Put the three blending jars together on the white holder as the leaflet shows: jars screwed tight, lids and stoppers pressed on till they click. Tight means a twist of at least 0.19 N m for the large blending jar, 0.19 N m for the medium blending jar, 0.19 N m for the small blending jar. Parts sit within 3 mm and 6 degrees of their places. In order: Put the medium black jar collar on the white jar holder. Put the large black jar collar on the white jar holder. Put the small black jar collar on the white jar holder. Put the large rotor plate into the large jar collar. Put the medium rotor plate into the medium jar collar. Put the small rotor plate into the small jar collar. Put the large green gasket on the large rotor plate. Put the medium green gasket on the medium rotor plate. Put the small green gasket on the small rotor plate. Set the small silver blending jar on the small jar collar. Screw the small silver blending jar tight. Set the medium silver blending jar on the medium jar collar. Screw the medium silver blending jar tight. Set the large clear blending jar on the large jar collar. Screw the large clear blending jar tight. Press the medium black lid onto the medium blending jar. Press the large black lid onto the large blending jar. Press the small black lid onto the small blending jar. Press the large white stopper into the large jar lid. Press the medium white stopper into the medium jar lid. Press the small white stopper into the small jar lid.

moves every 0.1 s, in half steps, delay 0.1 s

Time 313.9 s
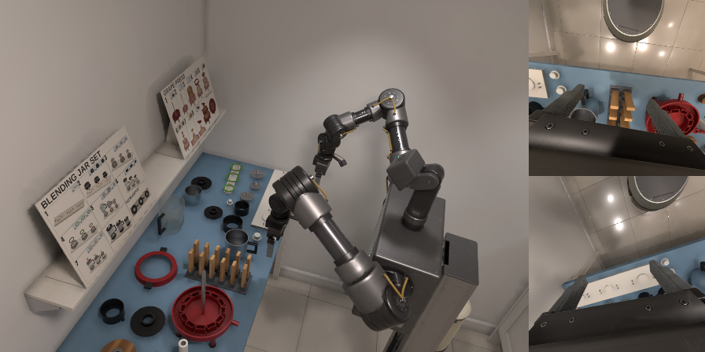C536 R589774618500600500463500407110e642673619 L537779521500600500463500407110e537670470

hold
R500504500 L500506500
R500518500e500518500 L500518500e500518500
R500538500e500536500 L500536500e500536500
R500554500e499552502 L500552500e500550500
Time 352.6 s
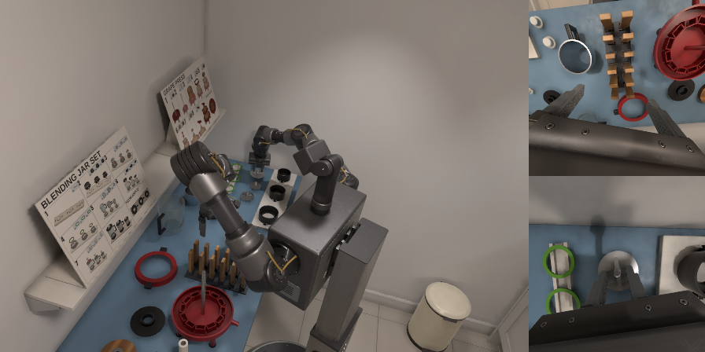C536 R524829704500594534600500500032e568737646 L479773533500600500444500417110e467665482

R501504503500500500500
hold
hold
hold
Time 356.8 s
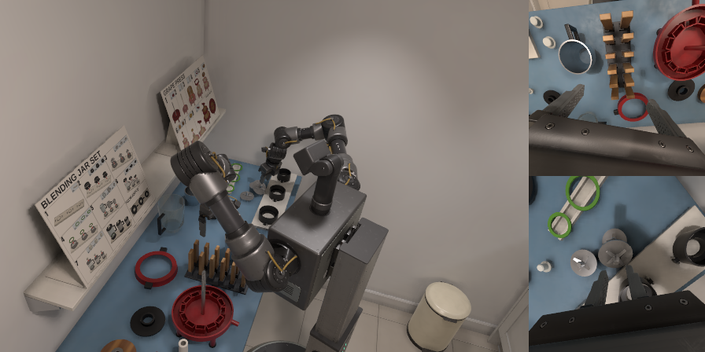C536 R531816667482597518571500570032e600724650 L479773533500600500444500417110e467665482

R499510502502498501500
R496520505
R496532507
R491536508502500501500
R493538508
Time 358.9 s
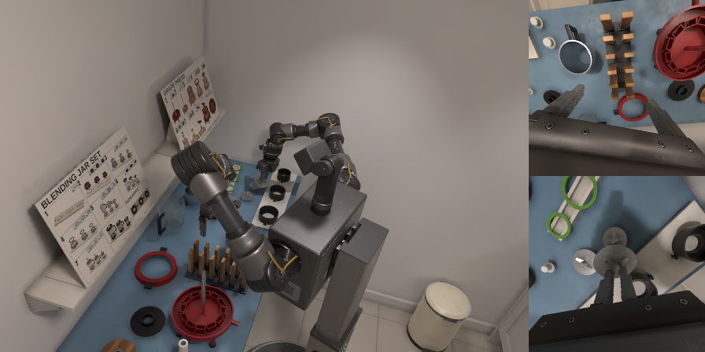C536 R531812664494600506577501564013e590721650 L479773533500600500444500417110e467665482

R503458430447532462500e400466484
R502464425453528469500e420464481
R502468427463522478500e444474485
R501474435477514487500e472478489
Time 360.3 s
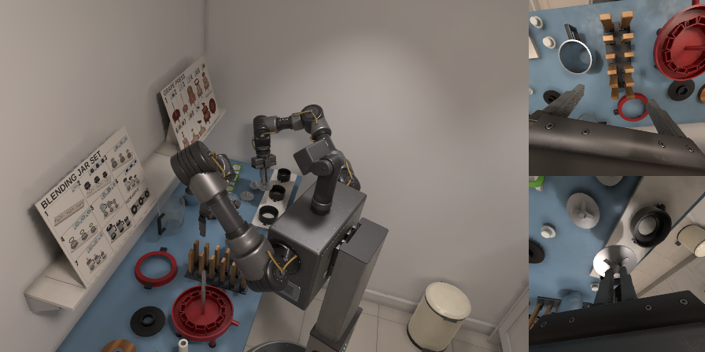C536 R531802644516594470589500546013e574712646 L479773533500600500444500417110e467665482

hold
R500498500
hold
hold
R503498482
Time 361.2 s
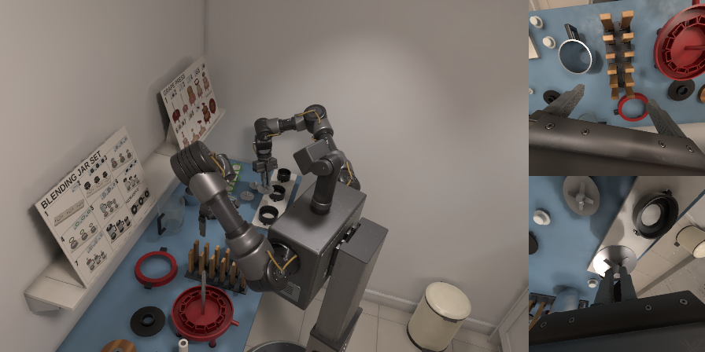C536 R534803633518594471585500553013e578712647 L479773533500600500444500417110e467665482

R521524398498458499500
R516540415498460499500
R513550439498470499500e464518495
R509552465498482499500e471522497
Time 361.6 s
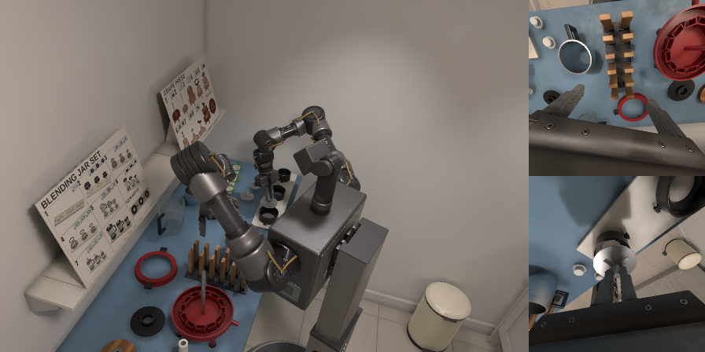C536 R538809617524594476570500572013e573715646 L479773533500600500444500417110e467665482

R505542485
R501524496500498500500
R501510498
hold
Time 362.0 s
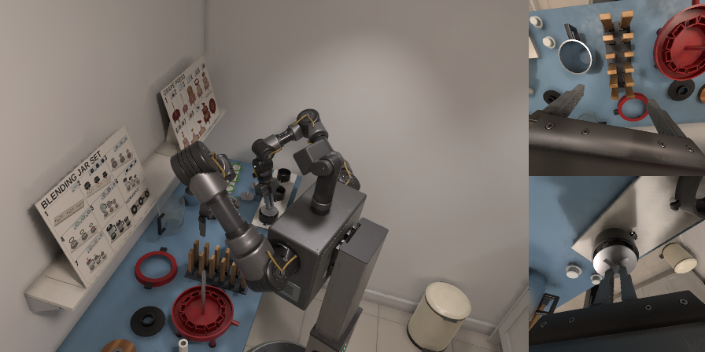C536 R538815615526594477567500574013e571718646 L479773533500600500444500417110e467665482

hold
R500498500
R499502502
R499508502
R499516502
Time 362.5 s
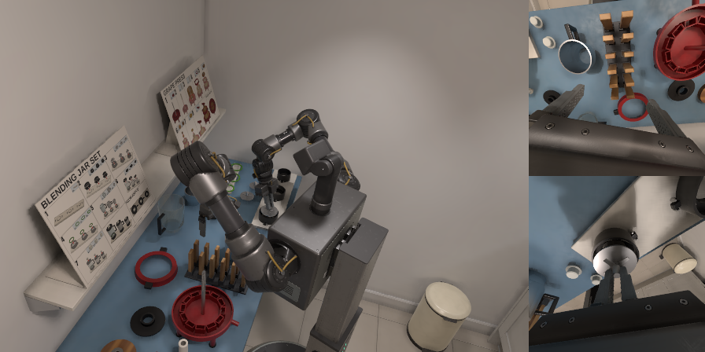C536 R538816615526594477567500574013e571718646 L479773533500600500444500417110e467665482

R500522500
R500524500
R500524500
R500520500
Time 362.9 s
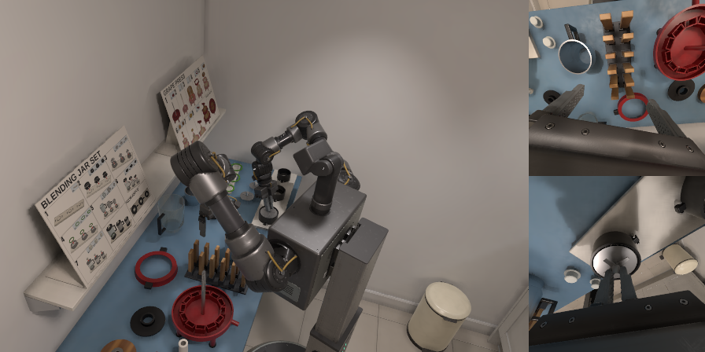C536 R538820615526594477567500574013e569721646 L479773533500600500444500417110e467665482

R500518500
R500510500
hold
R501502498
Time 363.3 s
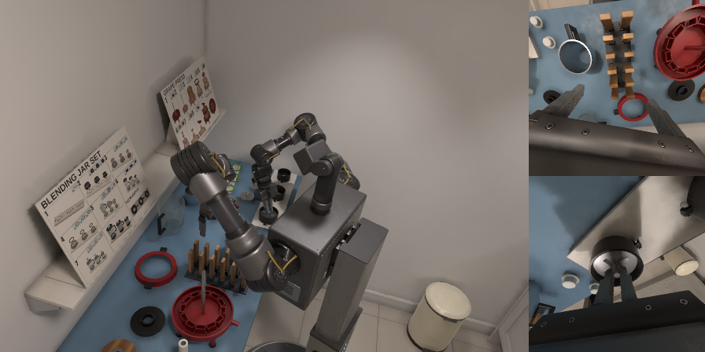C536 R538823615526594477567500574012e569723646 L479773533500600500444500417110e467665482

hold
hold
R500502500500500500513
hold
hold
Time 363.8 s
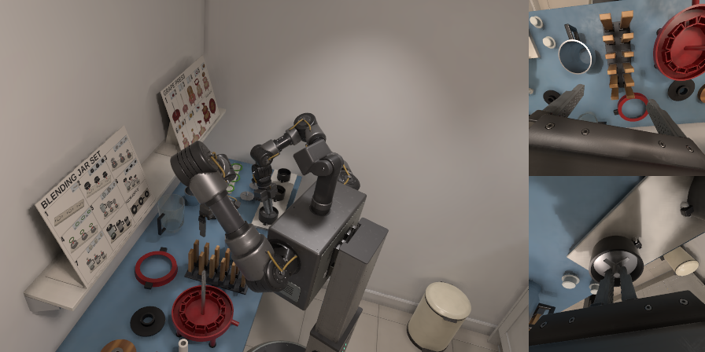C536 R538823615526594477567500574024e569723646 L479773533500600500444500417110e467665482

hold
R501488498
R501468498
R496448505501502503500
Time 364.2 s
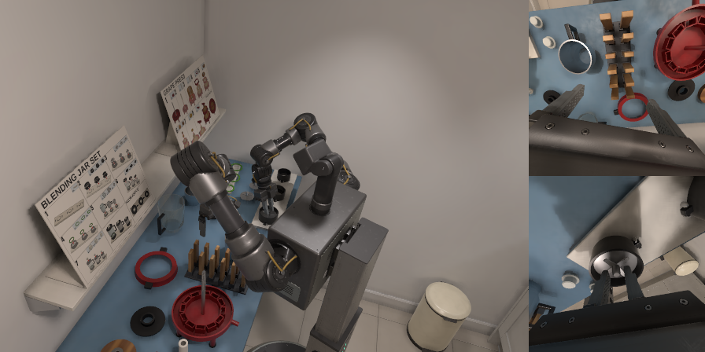C536 R538821615526594477567500574026e569722646 L479773533500600500444500417110e467665482

R488438517503506503500
R473440540508516507500
R456454568513528510500
R440474592517538514506e515480500
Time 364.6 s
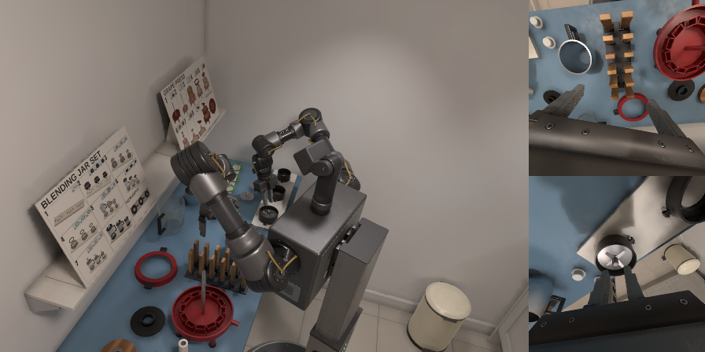C536 R534810622519596480574500568026e574715646 L479773533500600500444500417110e467665482

R431490606521544515500e503488499
R430502612522544515500
R430510612525544514500
R437520602524540512500
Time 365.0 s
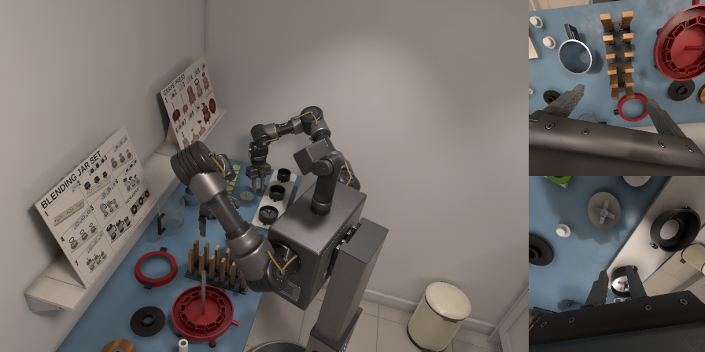C536 R520809642505599489590500544032e572715646 L479773533500600500444500417110e467665482

R448534586523534507500
R464542562517524505500
R479544535510516503500
R489534515506508502500
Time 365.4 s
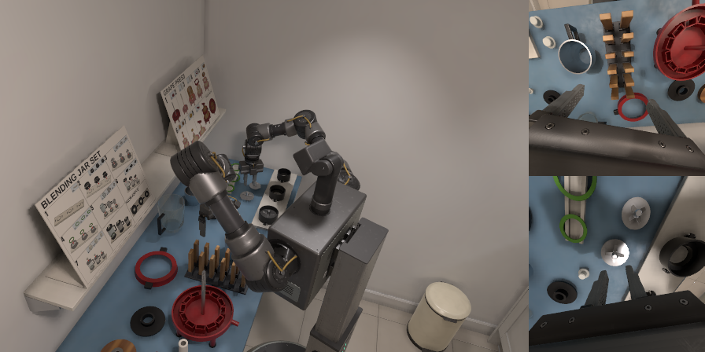C536 R512816655500600499596500527032e566720645 L479773533500600500444500417110e467665482

R496518505
hold
hold
R501500498
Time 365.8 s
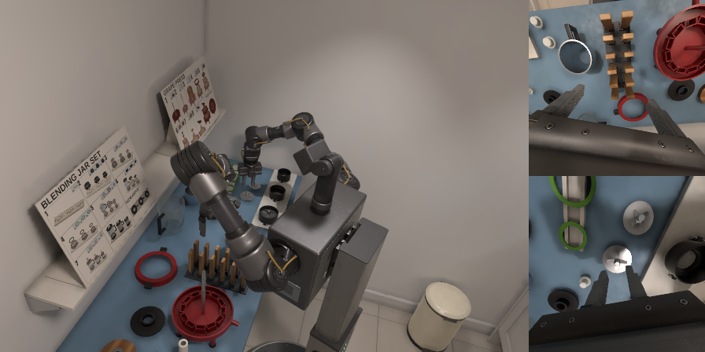C536 R512818656500600500597500526032e566721645 L479773533500600500444500417110e467665482

R501502498
R501510498
R503522499
R502534501498498499500e499530504
R500542500
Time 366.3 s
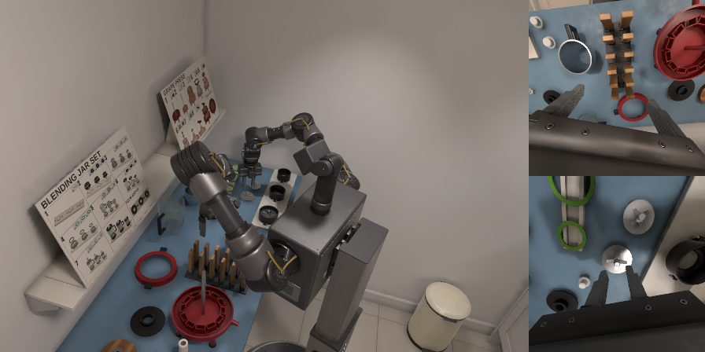C536 R512821655500600500597500526032e565724645 L479773533500600500444500417110e467665482

R500542500500500500500
R500540500
R500528500
R500520500500500500469
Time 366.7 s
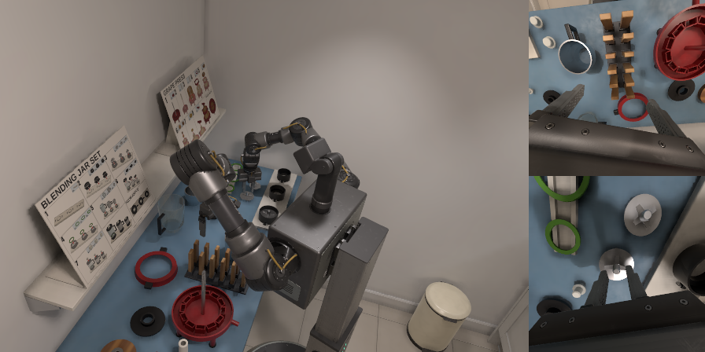C536 R512829656500600500597500526032e564730645 L479773533500600500444500417110e467664483

R501510498
hold
hold
R500500500
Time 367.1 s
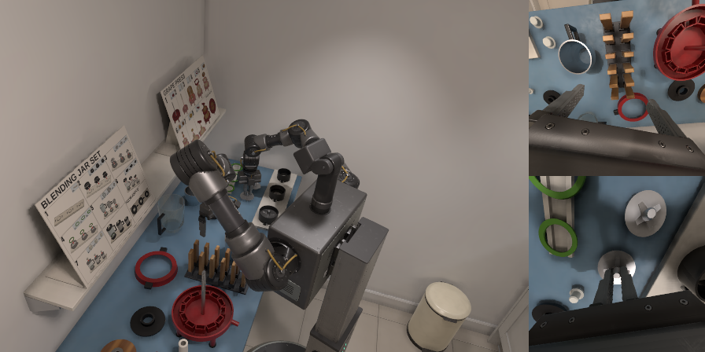C536 R512831655500600500596500526013e564730645 L479773533500600500444500417110e467664483

hold
R500496500
R500480500
R504460501
R521438500500504500500
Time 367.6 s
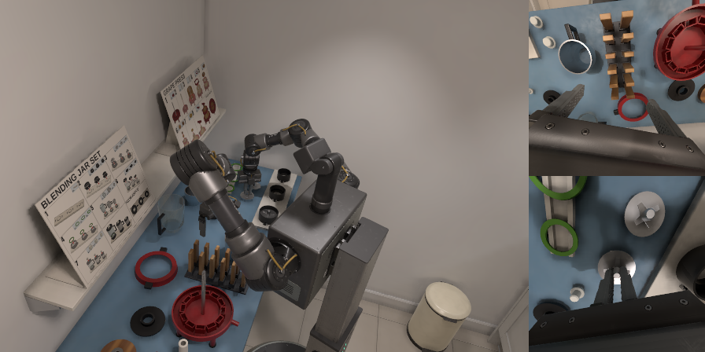C536 R512828655500600500596500526013e565728645 L479773533500600500444500417110e467664483

R546426502500508500500
R583428503500512500500
R611438505500516500500
R628454506498518499500
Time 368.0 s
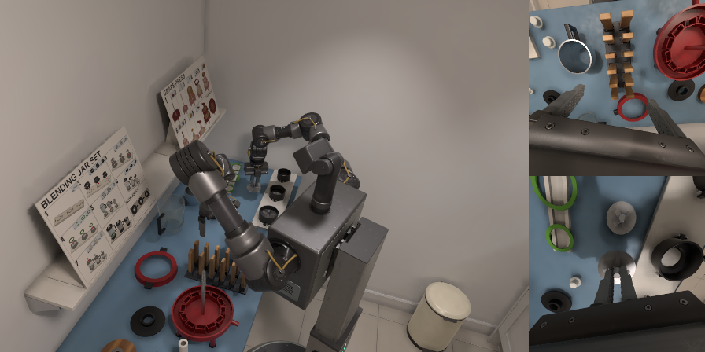C536 R525815656500600501598500519013e581721649 L479773533500600500444500417110e467664483

R622470505498518499500
R604492503498516499500
R581510502501512498500e580510498
R552526501501508498500e545508497
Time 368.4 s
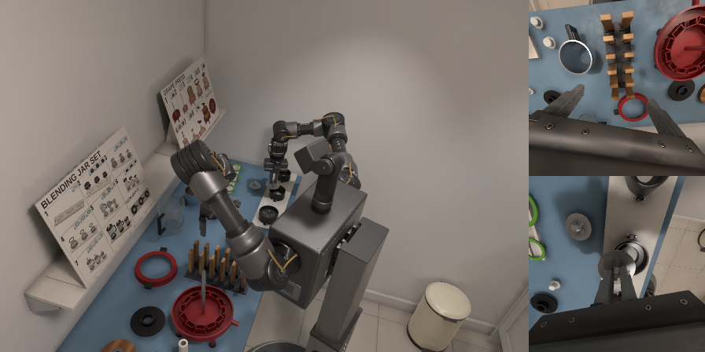C536 R546812658499600500600501509013e602721650 L479773533500600500444500417110e467665483

R527532500
R508522500
hold
hold
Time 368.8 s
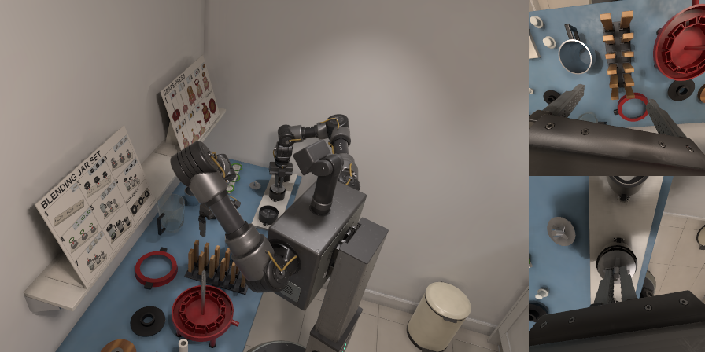C536 R549816658500600500600500507013e604723650 L479773533500600500444500417110e467665482

hold
R501506498
R501512498
R501520498
R500524500
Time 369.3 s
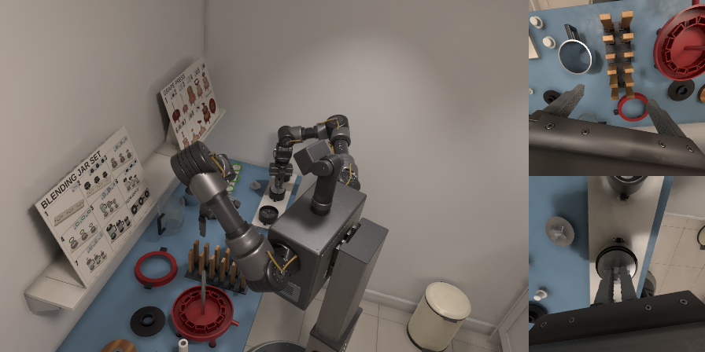C536 R549818658500600500600500507013e604724650 L479773533500600500444500417110e467665482

R500526500
R500524500
R501518498
R500514500
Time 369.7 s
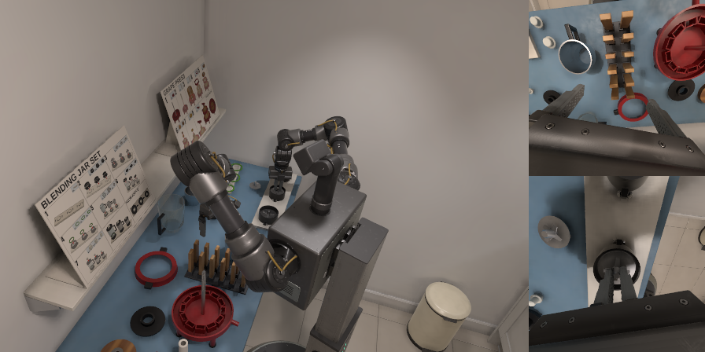C536 R549823658500600500600500507013e603726651 L479773533500600500444500417110e467665482

hold
hold
R501502498
hold
hold
R500500500
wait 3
R500500500500500500513
hold
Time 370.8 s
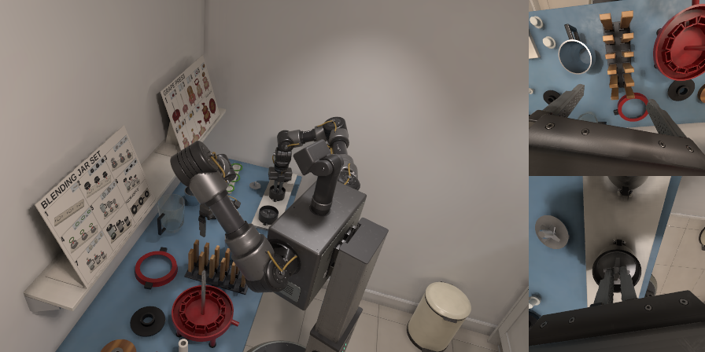C536 R549824658500600500600500507013e602726651 L479773533500600500444500417110e467665482

hold
hold
hold
hold
R500492500
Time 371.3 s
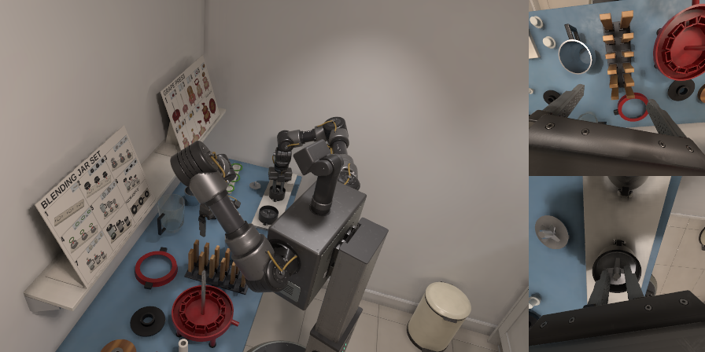C536 R549824658500600500600500507026e602726651 L479773533500600500444500417110e467665482

R500476500
R496456501
R488440505502502501500
R472436516506502502500
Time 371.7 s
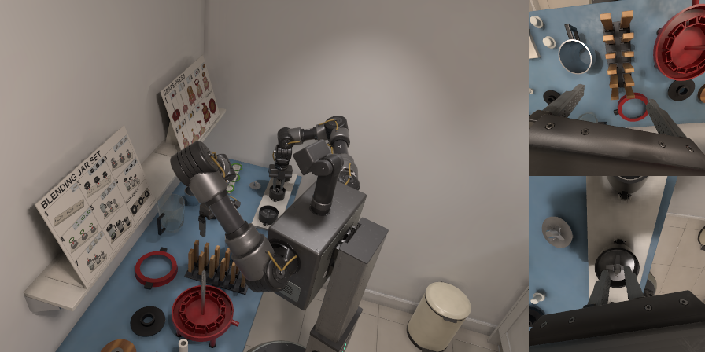C536 R548817658500600501600500507026e603723650 L479773533500600500444500417110e467665482

R446446533510504501500
R419466550515506500506
R399490561517508499500e394482496
R399510563517508499500
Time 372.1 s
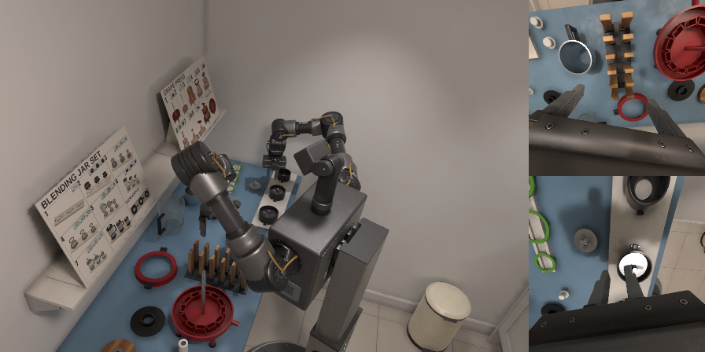C536 R535810666499600508600501503030e591719650 L479773533500600500444500417110e467665482

R415528557517506499500
R442540545513504500500
R470542528508502500500
R486536517504502501500
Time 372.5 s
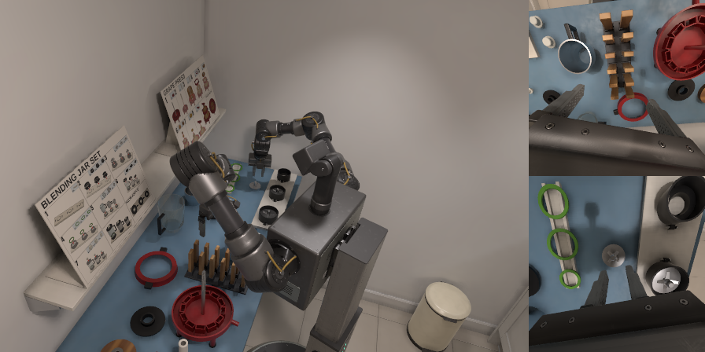C536 R522816675500599516600500500032e575722648 L479773533500600500444500417110e467665482

R498522508
hold
hold
hold
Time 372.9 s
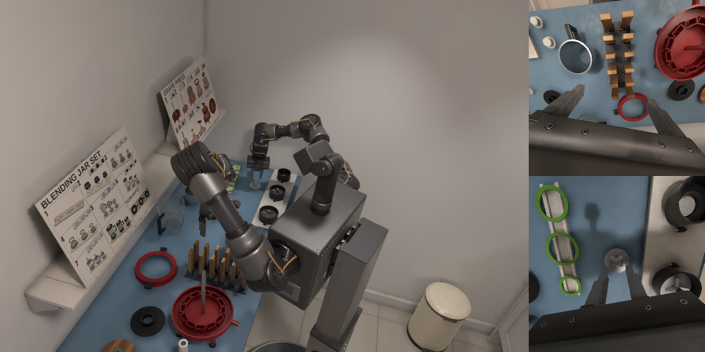C536 R522819676500599517600500500032e574724648 L479773533500600500444500417110e467665482

R499508502
R498520506502500501500
R500534508
R500540508
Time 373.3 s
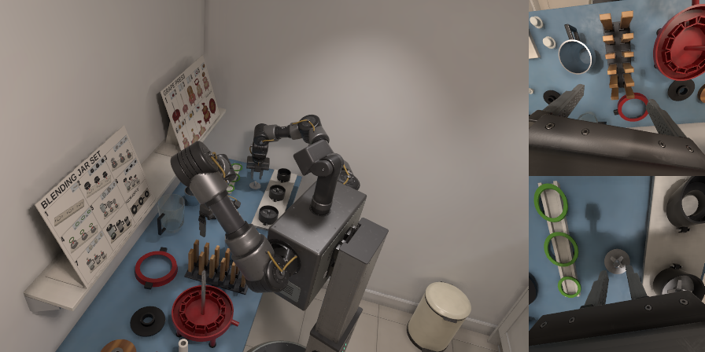C536 R521822677500598518600500500032e574726648 L479773533500600500444500417110e467665482

R500540506
R501534504
R501528504
R501522503500498500468
